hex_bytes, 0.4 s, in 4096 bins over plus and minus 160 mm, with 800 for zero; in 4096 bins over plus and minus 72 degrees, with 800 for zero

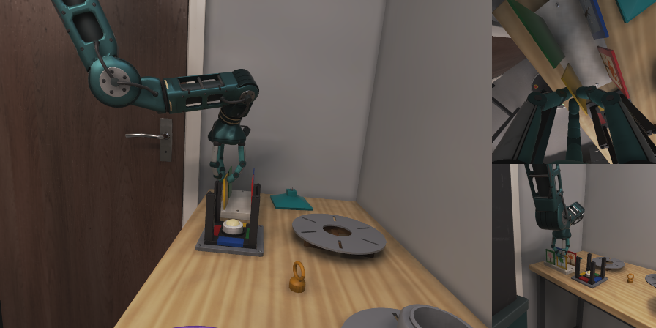R -44 179 725, 0 100 0, 46 0 -89, 9, tips 0 -12 153, 12 7 153, -12 7 152. Base. Camera 275, 1 19 98, 100 -7 0

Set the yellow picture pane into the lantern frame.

8027FF807800800800FCA8007F480680680780583D7D7804800800800
